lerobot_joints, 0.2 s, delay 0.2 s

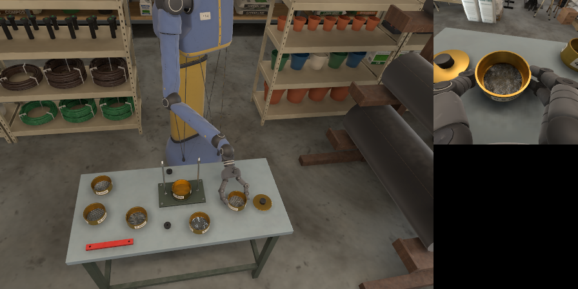R joints 16 13 -14 79 21 -42 107, 976 -370 33, 78 -29 -56, -34 -94 1, 97, tips 0 -66 177, 15 55 178, -15 54 178. Torso joints 932. Base. Camera 1545 -1018 1345, -53 44 -73, 58 81 8
{"j1.pos": 15.9, "j2.pos": 12.9, "j3.pos": -14.4, "j4.pos": 78.6, "j5.pos": 20.7, "j6.pos": -41.8, "j7.pos": 106.8, "grip.pos": 64, "thumb_x.pos": 0.0, "thumb_y.pos": -65.5, "thumb_z.pos": 177.1, "index_x.pos": 15.2, "index_y.pos": 54.5, "index_z.pos": 178.1, "middle_x.pos": -15.2, "middle_y.pos": 54.1, "middle_z.pos": 178.2, "t1.pos": 931.9, "forward.pos": 0.0, "left.pos": 0.0, "turn_left.pos": 0.0}

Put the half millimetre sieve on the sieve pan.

{"j1.pos": 14.8, "j2.pos": 13.3, "j3.pos": -13.9, "j4.pos": 82.2, "j5.pos": 21.1, "j6.pos": -44.2, "j7.pos": 105.7, "grip.pos": 54, "thumb_x.pos": 0.0, "thumb_y.pos": -45.9, "thumb_z.pos": 177.1, "index_x.pos": 15.2, "index_y.pos": 37.7, "index_z.pos": 177.0, "middle_x.pos": -15.2, "middle_y.pos": 38.4, "middle_z.pos": 177.1, "t1.pos": 931.9, "forward.pos": 0.0, "left.pos": 0.2, "turn_left.pos": 0.0}
